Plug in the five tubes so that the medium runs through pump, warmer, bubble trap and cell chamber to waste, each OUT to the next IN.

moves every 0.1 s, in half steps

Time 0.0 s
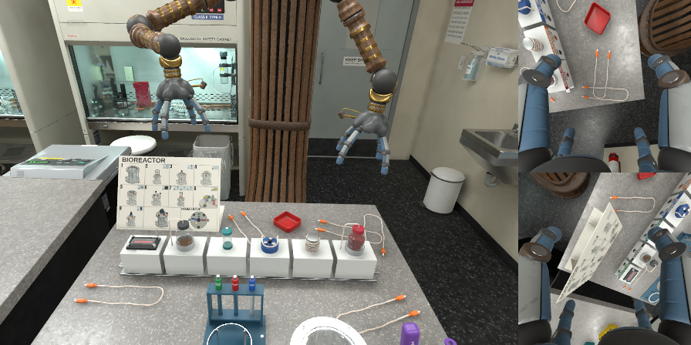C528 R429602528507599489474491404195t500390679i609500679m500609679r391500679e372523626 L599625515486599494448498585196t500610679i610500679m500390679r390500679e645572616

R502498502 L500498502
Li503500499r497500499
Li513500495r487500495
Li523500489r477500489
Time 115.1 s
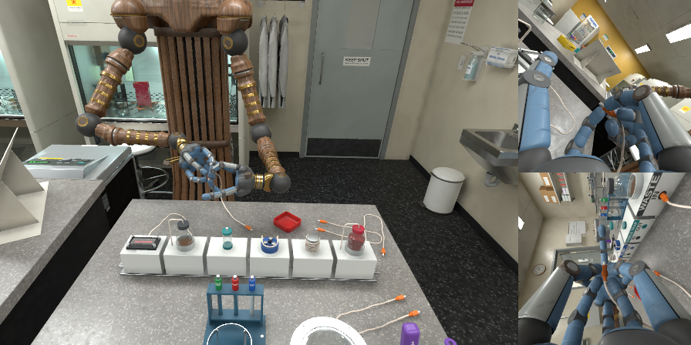C528 R454646518558515420554567551020t500481679i520500679m500521679r482500679e310622588 L455647511401490492511401492006t500513662i616500677m500487663r385500677e506641619

Rt500505500i495500500m500495500r506500500
Rt500505500i494500500m500495500
R498498502t500505500i494500500m500495500r505500500
Ri494500500m500495500r501500500
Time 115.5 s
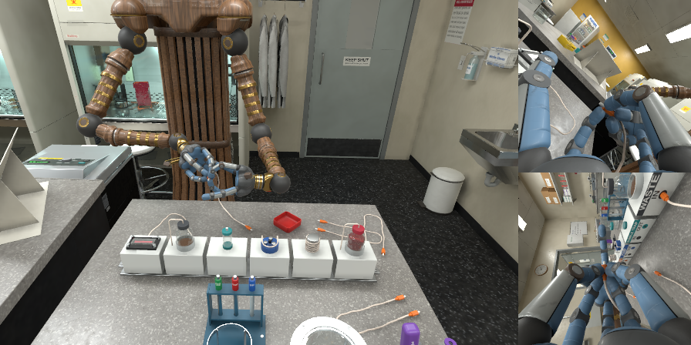C528 R454646518558514420554567551011t500485679i515500680m500516679r485500680e311623589 L455647511401490492511401492006t500513662i616500677m500487663r385500677e506641619

Rt500500499i499500499m500494500r501500499
Rt500505497i493500496m500494497r508500496
Rt500509495i488500493m500489493r514500493
Rt500513494i483500491m500485490r519500490
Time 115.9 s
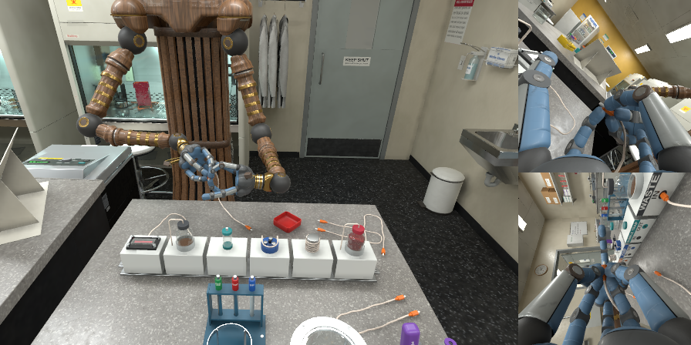C528 R454646518558514420554567551007t500487679i513500679m501514679r487500680e311623589 L455647511401490492511401492006t500513662i616500677m500487663r385500677e506641619

Ri483500490m499484490
R500498502
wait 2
Rt500512493i482499490m499483490r519499489 Lt501493495m498509494
Rt500513493i481499489m499482489r520499488 Lt500498498m499503498
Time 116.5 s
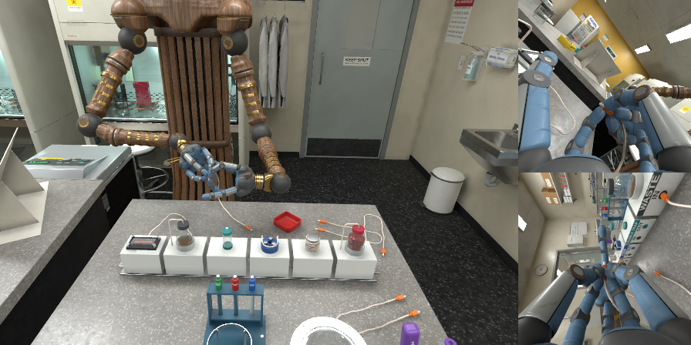C528 R454646518558514420555567551006t500488679i513501679m501514679r487501680e311623589 L455647511401490492511401492006t500513662i616500677m500487663r385500677e506641619

Lt500501500m500499500
Lt500502500
Lt500502500m500498500
Lt500503500m500497500
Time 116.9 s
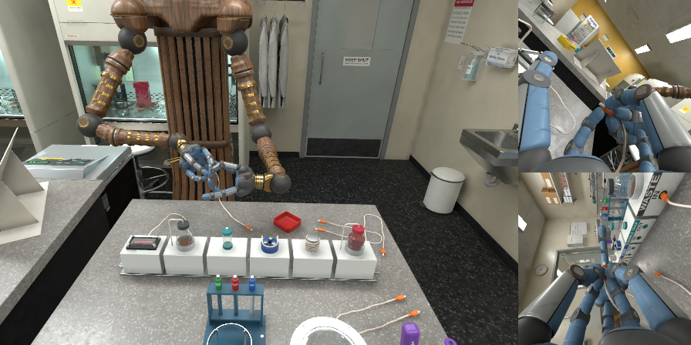C528 R454646518558514420554567551006t500488679i512501679m501514679r487501680e311623589 L455647511401490492511401492010t500515662i616500677m500485663r385500677e506641619

Lt500506500i505500497m500493500r494500497
Lt500512500i517500491m500487500r484500491
Lt500511501i517500490m500488500r483500491
R498498502 Lt500507501i516500490m500493501r484500490
